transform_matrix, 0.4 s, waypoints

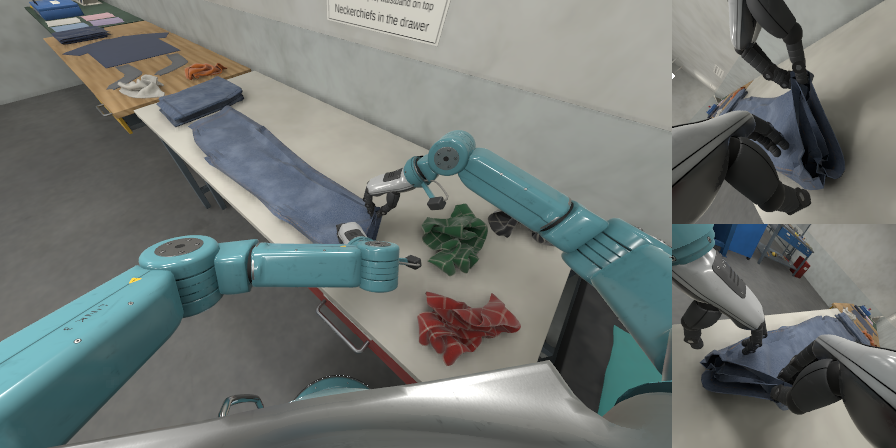R 498 -169 942, 0 0 -100, 50 87 0, 0, tips 17 45 122, 19 58 126, 4 53 123. L 429 -88 886, 15 4 -99, -97 -17 -16, 59, tips 15 -10 124, 21 -84 125, 4 -84 125. Base. Head -8 52. Camera 131 -10 1390, 61 -9 -79, -14 -99 0
right matrix: -0.867 0.499 -0.001 0.498 0.499 0.867 0.000 -0.169 0.001 -0.001 -1.000 0.942; gripper: 0.000; thumb: 0.017 0.045 0.122; index: 0.019 0.058 0.126; middle: 0.004 0.053 0.123
left matrix: 0.175 -0.973 0.152 0.429 -0.984 -0.172 0.036 -0.088 -0.009 -0.156 -0.988 0.886; gripper: 0.059; thumb: 0.015 -0.010 0.124; index: 0.021 -0.084 0.125; middle: 0.004 -0.084 0.125
base: 0.000 0.000 0.000
head: -0.139 0.908

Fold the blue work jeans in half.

right matrix: -0.859 0.511 -0.004 0.498 0.511 0.859 0.000 -0.169 0.003 -0.002 -1.000 0.943; thumb: 0.019 0.066 0.111; index: 0.020 0.036 0.116; middle: 0.004 0.047 0.120
left matrix: 0.175 -0.967 0.184 0.427 -0.984 -0.172 0.037 -0.089 -0.004 -0.187 -0.982 0.886; gripper: 0.073; thumb: 0.015 -0.003 0.124; index: 0.021 -0.091 0.125; middle: 0.004 -0.090 0.125
